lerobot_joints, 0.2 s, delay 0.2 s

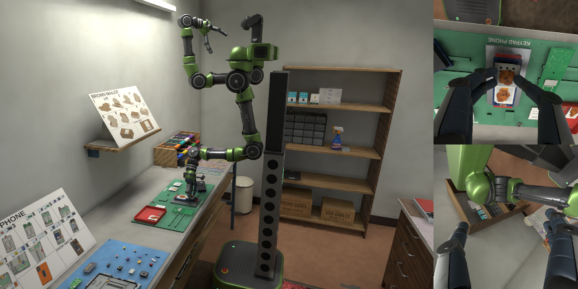R joints -34 80 95 7 101 -3, 306 -111 1762, -57 -42 -71, 50 51 -70, 126, tips 0 -75 146, 12 74 147, -12 74 147. L joints 3 -21 107 -40 -84 -90, 332 300 915, 0 0 -100, 0 100 0, 26, tips 0 22 145, 12 -22 147, -12 -22 147. Torso joints 823. Base. Camera -202 1627 1694, 26 -91 -31, -96 -28 2
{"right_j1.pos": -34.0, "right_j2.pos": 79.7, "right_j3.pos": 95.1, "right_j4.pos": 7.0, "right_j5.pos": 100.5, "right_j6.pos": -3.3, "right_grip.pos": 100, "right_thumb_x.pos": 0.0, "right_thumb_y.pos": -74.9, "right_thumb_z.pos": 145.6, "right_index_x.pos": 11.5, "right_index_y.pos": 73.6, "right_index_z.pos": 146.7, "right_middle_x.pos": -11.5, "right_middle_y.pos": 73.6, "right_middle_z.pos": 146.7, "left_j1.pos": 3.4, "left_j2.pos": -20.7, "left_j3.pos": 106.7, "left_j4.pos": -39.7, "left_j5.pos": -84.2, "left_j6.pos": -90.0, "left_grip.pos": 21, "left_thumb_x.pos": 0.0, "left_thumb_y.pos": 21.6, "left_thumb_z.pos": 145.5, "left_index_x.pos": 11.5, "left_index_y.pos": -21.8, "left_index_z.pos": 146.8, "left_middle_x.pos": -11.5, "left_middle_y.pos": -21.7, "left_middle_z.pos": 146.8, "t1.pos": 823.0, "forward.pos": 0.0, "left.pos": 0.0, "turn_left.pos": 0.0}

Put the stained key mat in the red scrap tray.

{"right_j1.pos": -34.0, "right_j2.pos": 79.7, "right_j3.pos": 95.1, "right_j4.pos": 7.0, "right_j5.pos": 100.6, "right_j6.pos": -3.3, "right_grip.pos": 100, "right_thumb_x.pos": 0.0, "right_thumb_y.pos": -74.8, "right_thumb_z.pos": 145.6, "right_index_x.pos": 11.5, "right_index_y.pos": 73.6, "right_index_z.pos": 146.8, "right_middle_x.pos": -11.5, "right_middle_y.pos": 73.6, "right_middle_z.pos": 146.8, "left_j1.pos": 8.4, "left_j2.pos": -17.1, "left_j3.pos": 105.1, "left_j4.pos": -39.4, "left_j5.pos": -82.6, "left_j6.pos": -95.2, "left_grip.pos": 9, "left_thumb_x.pos": 0.0, "left_thumb_y.pos": 11.0, "left_thumb_z.pos": 141.9, "left_index_x.pos": 11.5, "left_index_y.pos": -13.4, "left_index_z.pos": 144.0, "left_middle_x.pos": -11.5, "left_middle_y.pos": -14.4, "left_middle_z.pos": 144.7, "t1.pos": 823.0, "forward.pos": 0.0, "left.pos": -0.1, "turn_left.pos": 0.0}
